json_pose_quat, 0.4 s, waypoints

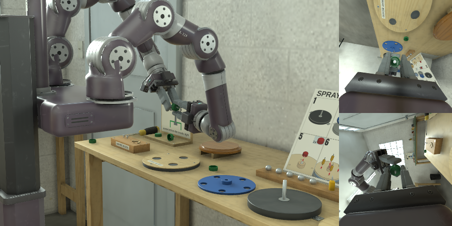R 418 -2 200, 0 99 17, 0 17 -99, 29. L 418 30 203, 0 -64 -77, 100 0 -1, 29. Base. Camera -524 -1240 447, 58 80 -17, 81 -59 1
{"right": {"position": [0.418, -0.002, 0.200], "rotation": [0.766, -0.643, -0.002, -0.001], "gripper": 0.029}, "left": {"position": [0.418, 0.030, 0.203], "rotation": [0.239, 0.663, 0.667, -0.243], "gripper": 0.029}, "base": [0.000, 0.000, 0.000]}

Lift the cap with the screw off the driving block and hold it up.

{"right": {"position": [0.418, -0.002, 0.201], "rotation": [0.764, -0.645, -0.004, -0.003], "gripper": 0.019}, "left": {"rotation": [0.242, 0.663, 0.666, -0.243], "gripper": 0.050}}
